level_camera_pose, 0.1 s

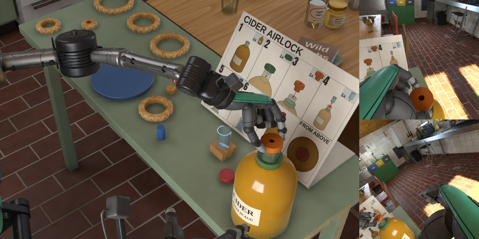R 38 678 479, 28 44 85, 95 0 -31, 96, tips 15 -12 123, 21 106 124, 4 106 125, -13 107 122, -28 104 102. L 188 800 773, 37 80 -47, -80 2 -60, 26, tips 17 -19 124, 15 -75 125, 6 -45 63, -10 -43 56, -22 -42 51. Camera 1061, 0 69 72, 100 0 0
R510670370528544585595500469096t500500500i500500500m500500500r500500500l500500500 L547700443537580453420502440026t500500500i500500500m500500500r500500500l500500500

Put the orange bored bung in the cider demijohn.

L547700443537581453420502440012t499495500i500505500l501501501
